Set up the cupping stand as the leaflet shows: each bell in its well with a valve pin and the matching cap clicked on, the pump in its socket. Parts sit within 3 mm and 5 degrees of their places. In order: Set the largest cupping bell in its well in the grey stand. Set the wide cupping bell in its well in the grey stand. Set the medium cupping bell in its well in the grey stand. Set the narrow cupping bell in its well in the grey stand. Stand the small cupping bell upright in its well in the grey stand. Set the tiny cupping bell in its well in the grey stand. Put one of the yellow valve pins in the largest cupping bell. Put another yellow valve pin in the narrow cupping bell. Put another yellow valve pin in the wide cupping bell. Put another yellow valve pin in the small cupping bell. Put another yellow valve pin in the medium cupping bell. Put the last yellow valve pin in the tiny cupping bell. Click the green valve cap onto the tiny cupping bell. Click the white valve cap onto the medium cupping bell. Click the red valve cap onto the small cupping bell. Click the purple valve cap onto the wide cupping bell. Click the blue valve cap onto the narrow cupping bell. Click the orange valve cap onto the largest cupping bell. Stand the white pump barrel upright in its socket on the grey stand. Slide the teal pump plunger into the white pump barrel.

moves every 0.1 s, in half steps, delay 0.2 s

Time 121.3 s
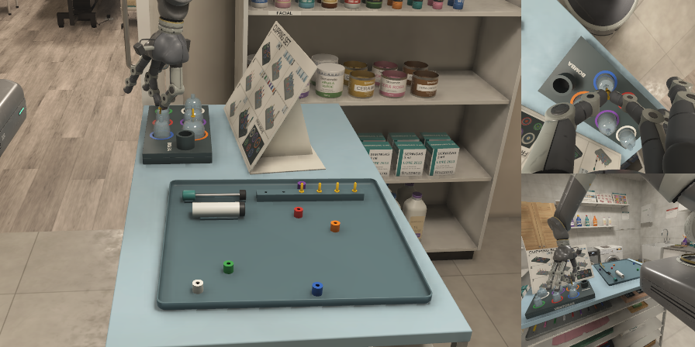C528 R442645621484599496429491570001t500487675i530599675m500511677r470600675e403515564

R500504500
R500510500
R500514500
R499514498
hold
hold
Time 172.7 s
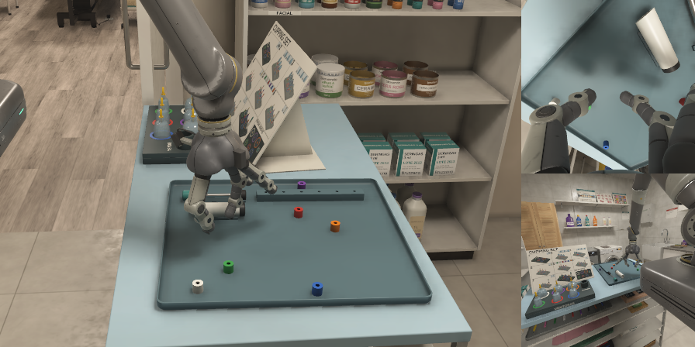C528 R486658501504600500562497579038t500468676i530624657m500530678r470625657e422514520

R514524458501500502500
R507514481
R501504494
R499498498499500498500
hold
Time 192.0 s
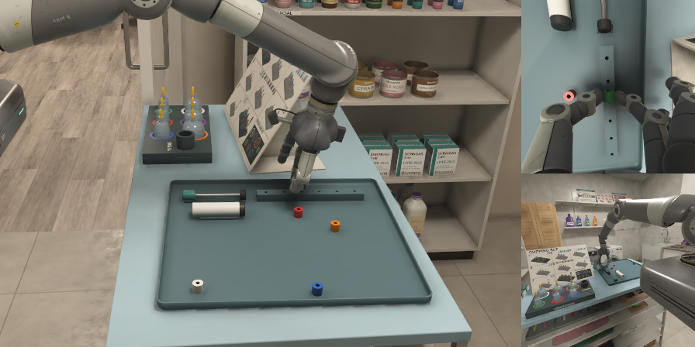C528 R525664553480598505503496600014t500481676i530598675m500518678r470599675e448557538

R517492501500500467500t500509497i500498501m500486495r500498501
R517496501500498467500t500510497i500498501m500484494
R518498503500498467500t500511496m500482493
R518500503500498467500r500499500
R517500501500498467500i500499500
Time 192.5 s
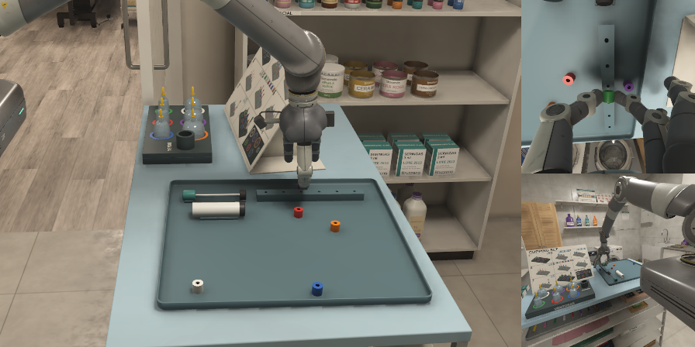C528 R528662553507600505501495600013t500481676i530596676m500518678r470596676e440539539

R517500501500498467500
R520500501498498468500
R520500501498498468500
R518502503500498467500
R519504500499498465500
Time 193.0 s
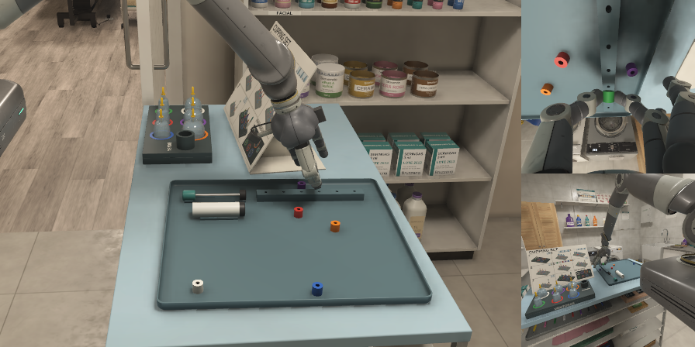C528 R535661554540592505497495600013t500481676i530594676m500517678r470595676e435532540

R520506501499498465500
R518510503500498467500
R514514500499500469500e513522506
R509518499500500474500e515526505
R506522498500498481500
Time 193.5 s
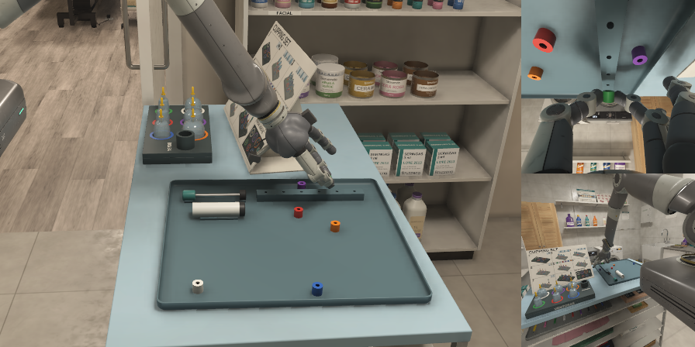C528 R540662554564577506495497600013t500481676i530594676m500517678r470595676e434533543

R503520501500498488500
Rt500509496m500484494r500499500
Rt500506498i500499500m500490497
Rt500505498i500501500m500492497r500501500
Ri500502499
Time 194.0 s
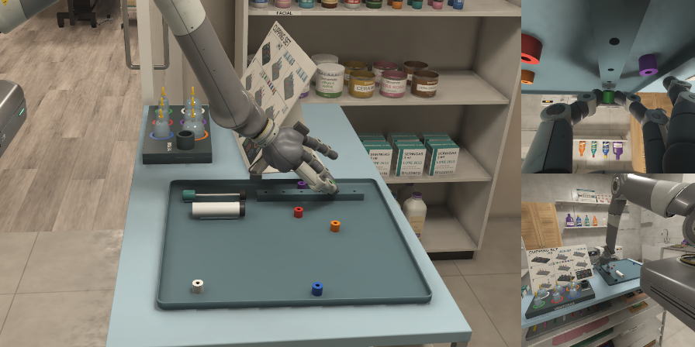C528 R542666554576564506494497600013t500481676i530594676m500517678r470595676e437538544

R500504500i500503499m500491497r500503499
R500506500
R500506500
R500506500
R500506500
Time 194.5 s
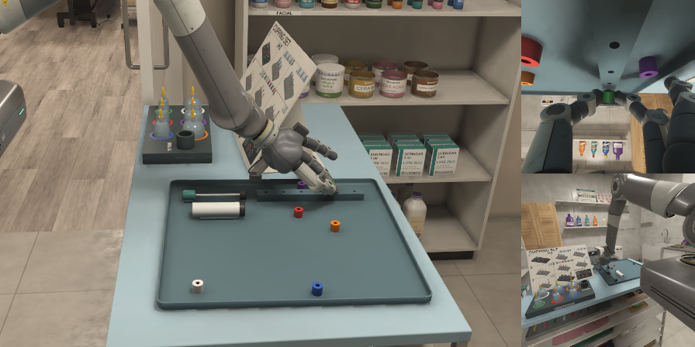C528 R542667554576564506494498600014t500481676i530596675m500518679r470596676e438538544

R496504500
R493504500m500490496
Rt500506498i500499500m500488496r500499500
Rt500508497m500486495r500499501
Rt500509497i500499501m500485494r500498501
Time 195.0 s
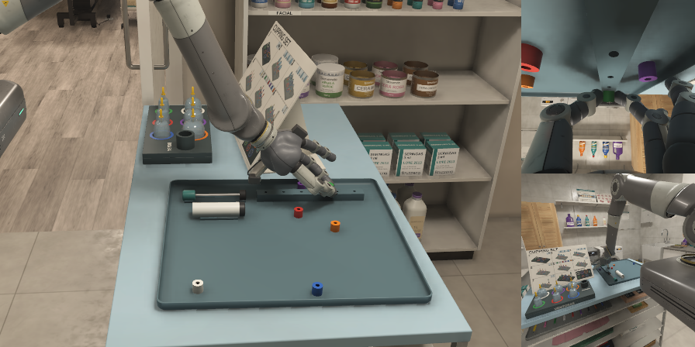C528 R542668554577564506494498600013t500481676i530597675m500518679r470597675e438539544

R500502500t500510496i500499501m500483493
Rt500506498i500499500m500491497r500499500
Rt500501500i500500499m500499500r500501499
Rt500498500i500501499m500502500
Rt500497500m500503500
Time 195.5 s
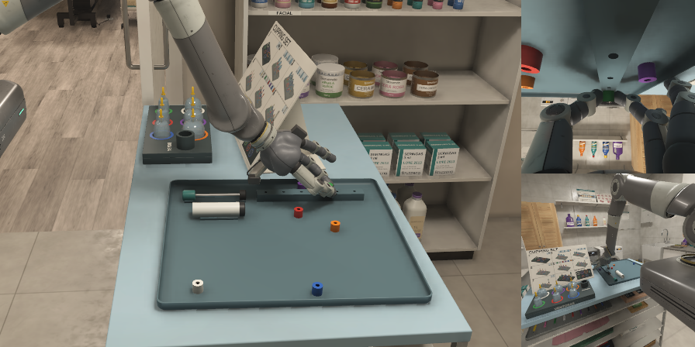C528 R542668554577564506494497600013t500481675i530596676m500517678r470595676e438539544

Rt500496500m500503500
Rt500492500i500507497m500507500r500507497
Ri500514492m500507500r500514492
Rt500494500i500517490r500517490
Ri500516490r500516490
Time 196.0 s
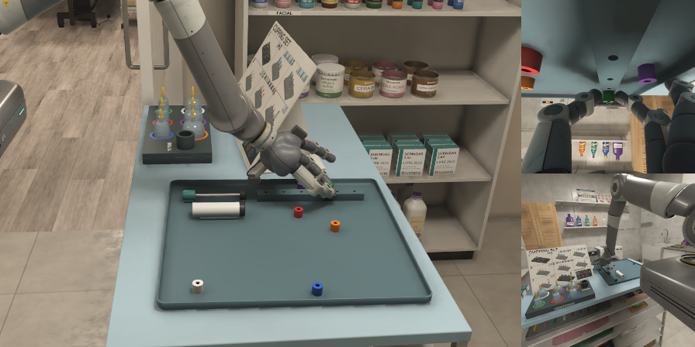C528 R541668554576564506494498600020t500478676i530596675m500521679r470596675e438539544

Ri500512492r500512492
Ri500509493r500510493
Ri500508494r500508494
hold
Rr500502498
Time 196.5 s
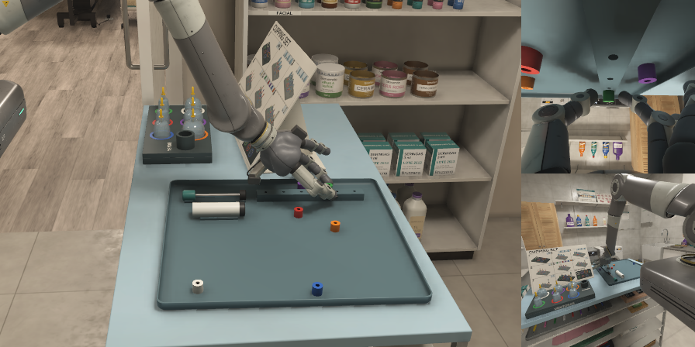C528 R541668554576564506494498600033t500471676i530619662m500527679r470619662e438539544

hold
Rr500502498
Rr500503497
R500500500499500503500t500497500m500502499
R500496500499502510500
R503490501502504518500m500502500
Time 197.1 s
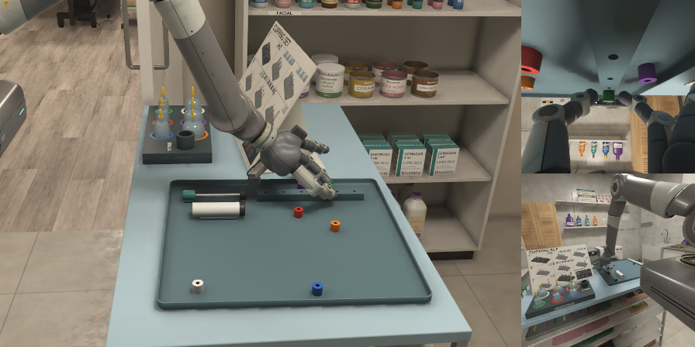C528 R541668554576564506494498600033t500471676i530624657m500527679r470622659e438539544

R503486501502504525500r500504496
R503486498499506532500
R504486500501506535500i500500499
R505484504502506537500
R504484500499506536500i500501499
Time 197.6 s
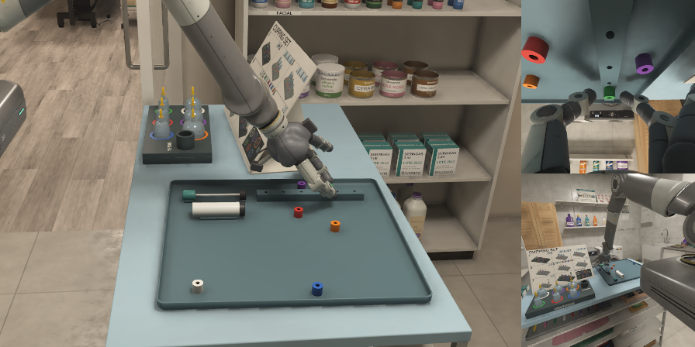C528 R542666554563577504498497600038t500468676i530624657m500530678r470622659e436536545

R504484502499506536500i500505496
R504484502502506537500i500505496
R506486498501506535500i500503497
R506488498501506535500
R504490502501506531500
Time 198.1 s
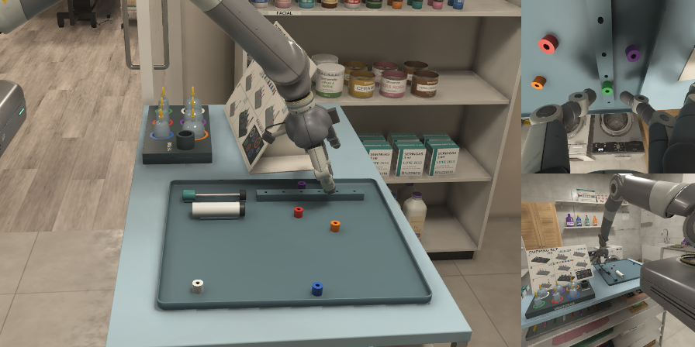C528 R542662555534594502505496600038t500468676i530625657m500530678r470622659e438540545

R504492502501506523500i500503497
R502496499500504514500
hold
R500500500501500502500
Ri500503497
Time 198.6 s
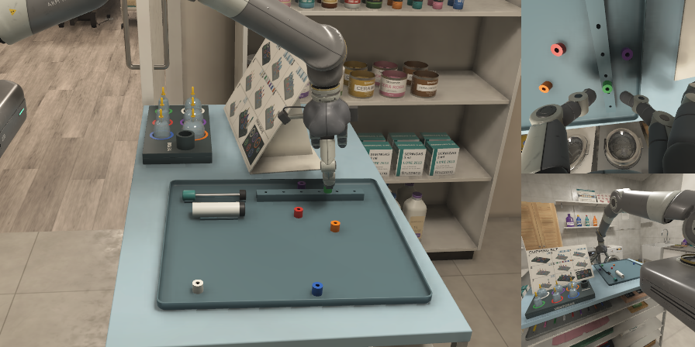C528 R542660555511599501510498599038t500468676i530622659m500530678r470622659e445552544

hold
R501506502t500505500i500502498m500494500r500503498
R499514503
R500520500t500505500m500494500
R500522500t500505500m500494500
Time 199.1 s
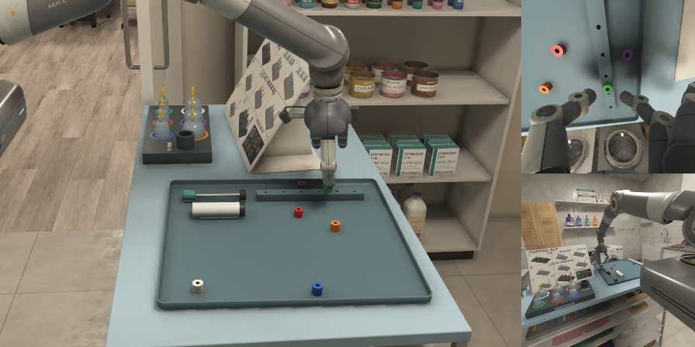C528 R543660555510599501510498599037t500469676i530622659m500529678r470623659e445553544

R500520500t500505500m500494500
R500514500t500505500m500494500
R500508500t500505500m500494500
Rt500505500m500494500
Rt500501500m500499500
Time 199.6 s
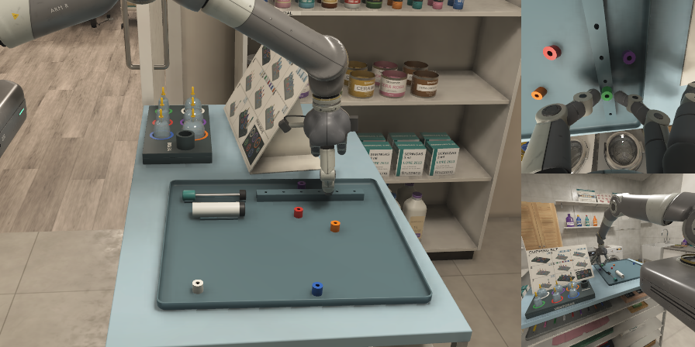C528 R543665555510599501510498599020t500476676i530622660m500519678r470625657e446556544

Rt500505498i500502498m500491496r500498502
Rt500511495i500498502m500482491r500493506
Rt500516493i500494505m500475488
Ri500492506r500492506
Ri500492506r500492506
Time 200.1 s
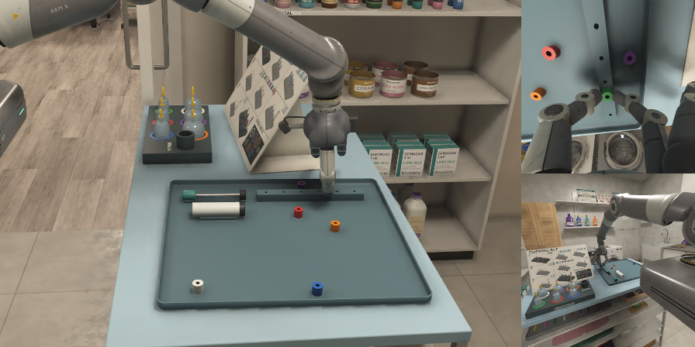C528 R543666555510599501510498599014t500479676i530621661m500516678r470623659e446556544

Ri500494504r500492506
Ri500498501r500492505
R499498498r500492505
Ri500502499r500492505
Rr500492505
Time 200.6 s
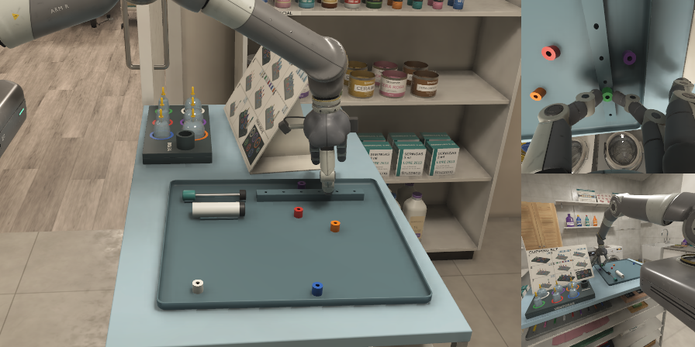C528 R543666555510599501510498599012t500480675i530606672m500516677r470611668e446556544

Rr500492505
R498498501
R491486497
R479472490500498500500
R453460478500492500500e468428499
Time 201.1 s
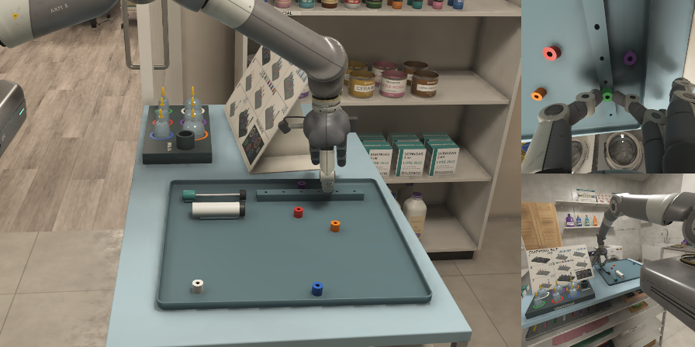C528 R542666555510599501510498599012t500480675i530607671m500516677r470599675e446555544

R427454471500486500500
R411450476500484500500
R405450482499484503500
R404452498499484503500
R403454512499484503500
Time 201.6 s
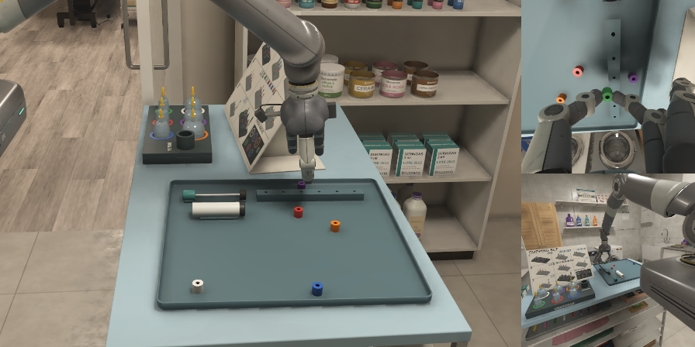C528 R527655550511599503501497600012t500480675i530607671m500516677r470598675e436534542

R405458530499484503500
R410462546499484503500
R416468561499484503500e438456518
R420474572499484503500
R429480581498482501500
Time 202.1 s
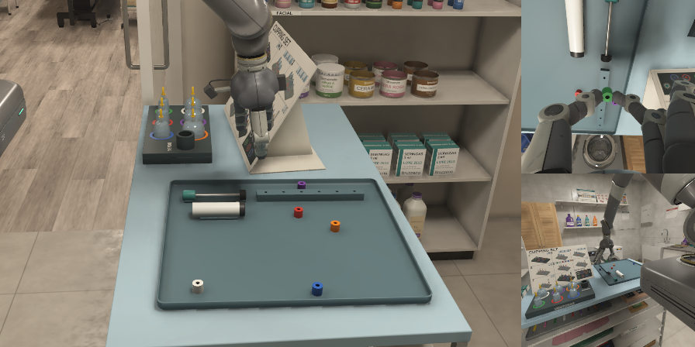C528 R501643555510599504486497599012t500480675i530607671m500516677r470598675e417513539

R435482584498482501500
R438484589499484503500
R441488593499484503500
R442490592500484500500
R445492592500484500500
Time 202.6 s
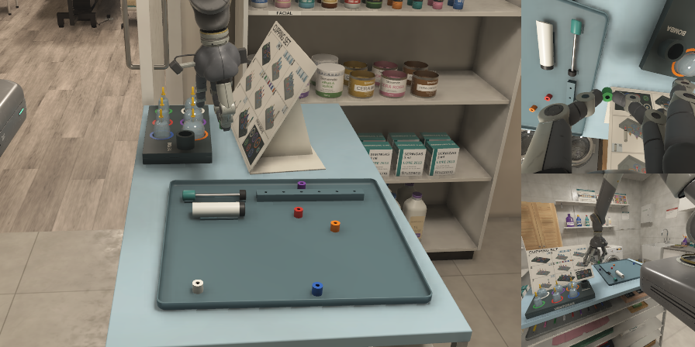C528 R481637577509599505470498595012t500480675i530607671m500516677r470598675e403506545

R446494594501484502500
R447498596501484502500e482506535
R448498597501482502500
R450498596500482500500
R453502597500484500500
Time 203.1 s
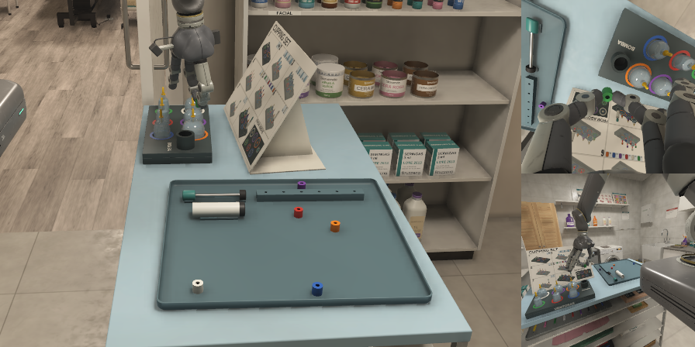C528 R467635600508599506457498590012t500480675i530607671m500516677r470598675e397506553

R453506597501484502500
R454506598503484501500
R456508597502484499500
R454510598502482499500
R454516596500482500500e490534554
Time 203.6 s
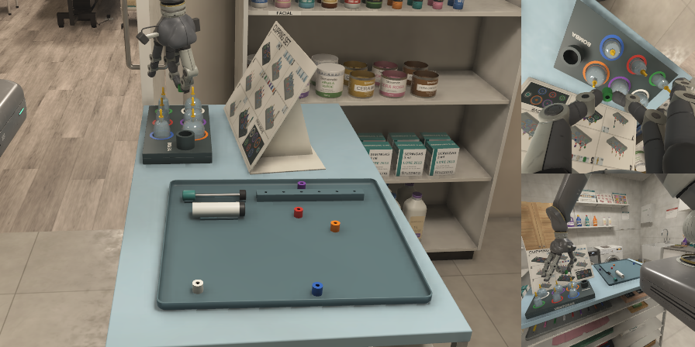C528 R454636627506600507443498582012t500480675i530607671m500516677r470598675e395510564

R455522593500484500500
R455526586502486499500
R466528565503488501500
R477526541503492501500
R489516519
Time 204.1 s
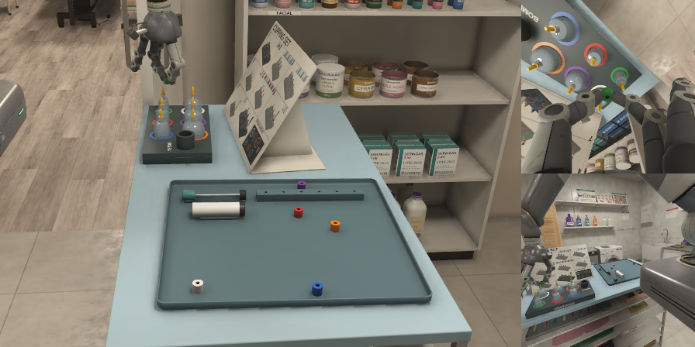C528 R441640654505600508431498572012t500480675i530607671m500516677r470598675e393520578

hold
hold
hold
hold
hold
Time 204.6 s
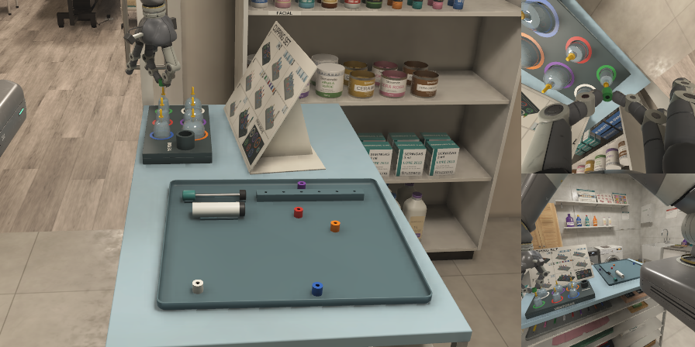C528 R436645662505599509427497569012t500480675i530607671m500516677r470598675e393524582

hold
R502506499
R502510499
R502512499
R501512497
R499512498
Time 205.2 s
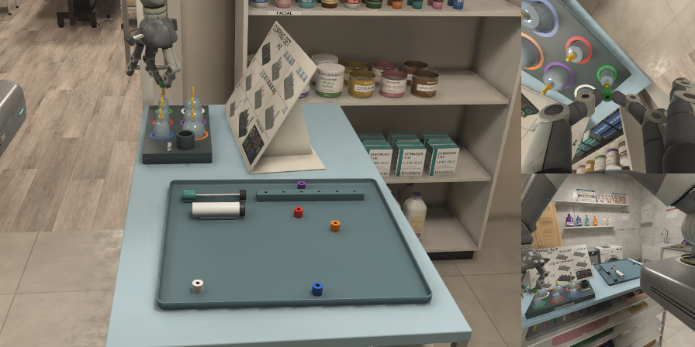C528 R436646662505599509427497569012t500480675i530607671m500516677r470598675e393524582

R500510500
R500510500
R500510500
R499512498
R500512500
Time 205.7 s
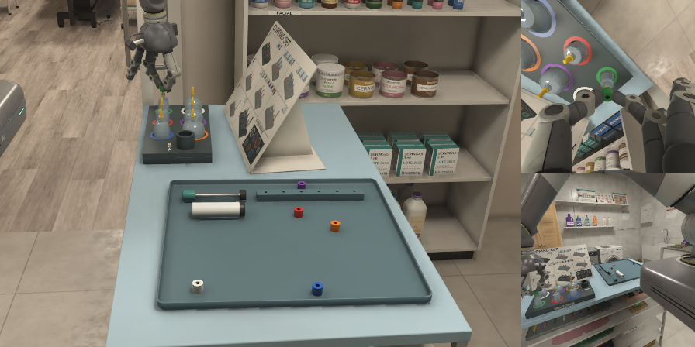C528 R437649662505599509427497569012t500480675i530607671m500516677r470598675e394525583

R500510500
R500508500
R500510500
R500514500
hold
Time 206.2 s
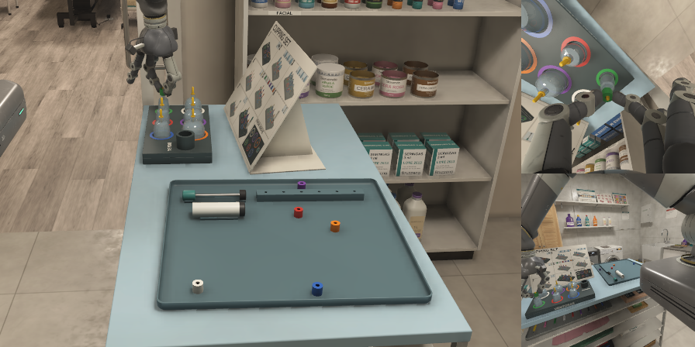C528 R437652662505599509427497569012t500480675i530607671m500516677r470598675e395527584

R499512498m500478491
hold
hold
R499498498
R499488498
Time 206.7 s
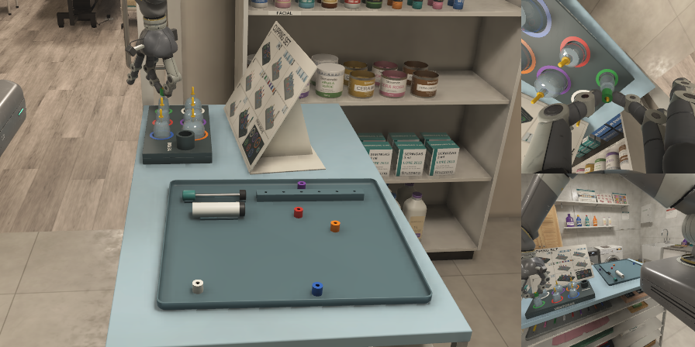C528 R437652662505599510427497569012t500479675i530607671m500515677r470598675e395527584

R500488500
hold
hold
hold
hold
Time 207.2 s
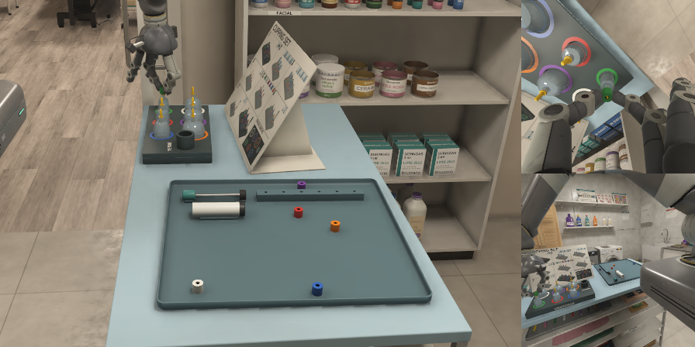C528 R436650662505599509427497569013t500479675i530607671m500515677r470598675e394526583

R500502500504500500500
R499506498506500498500
R499508498
R498510501
R500512500
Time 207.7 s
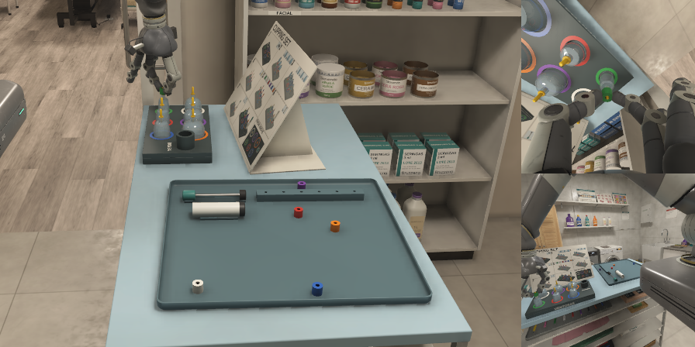C528 R436651662505599512427496569013t500479675i530607671m500515677r470598675e395525583

R500512500
hold
R500502500
hold
hold
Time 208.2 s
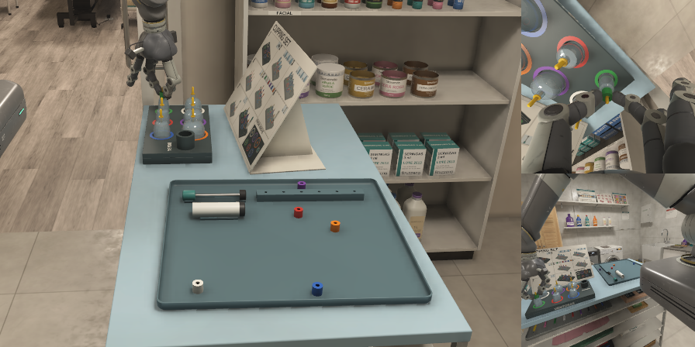C528 R436654662505599512427496569013t500479675i530607671m500515677r470598675e395527584

R501502497
R499506498t500520492m500472487
R500510500t500521491m500470485
R500512500
R499514498
R499516498
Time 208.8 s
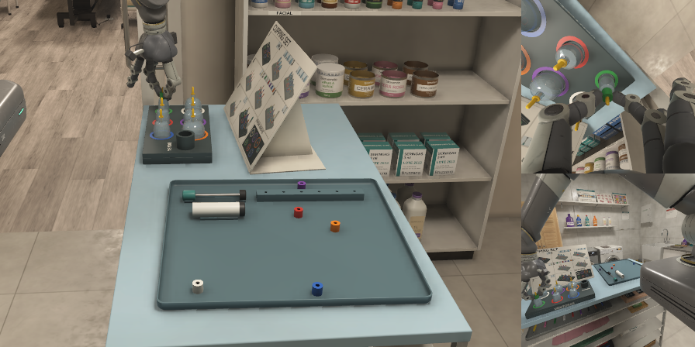C528 R436655662506599512427496568012t500480675i530607671m500515677r470598675e395527584

R499516498
R499516498
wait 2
R499508498
R499500498
R499500498
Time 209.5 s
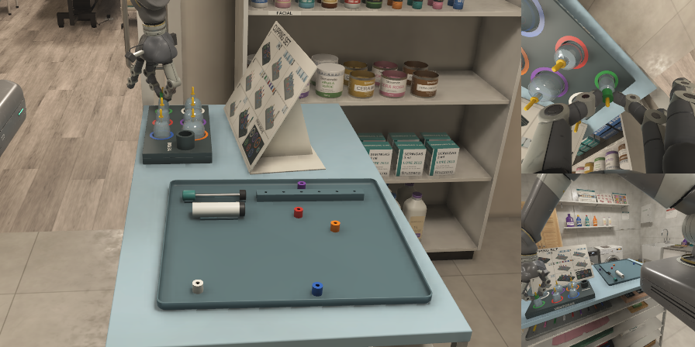C528 R436656662506599513427495568011t500480675i530607671m500515677r470598675e396527584

hold
hold
hold
R502500499t500510496m500484494
R502498499t500499500i500501500m500499500
R500498500t500498500m500501500
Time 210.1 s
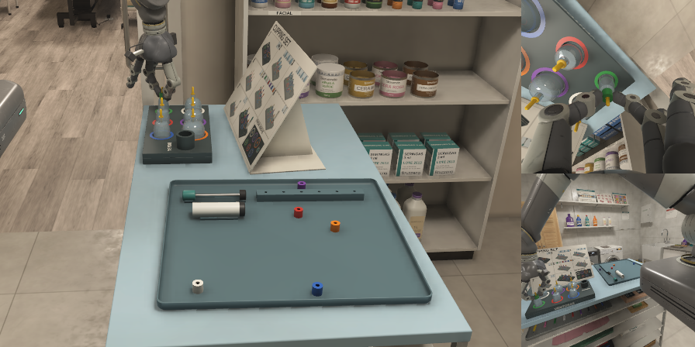C528 R436655662505599512427496568012t500480675i530607671m500515677r470598675e395527584

R500494500t500498500m500502500
R500478500t500497500i500500501m500503500
R501458494t500492500i500505497m500510500r500508496
R505438475500508500500t500489501i500511492m500512500r500515491
R509432451499516503500t500493500i500508494m500510500r500519487e479450459
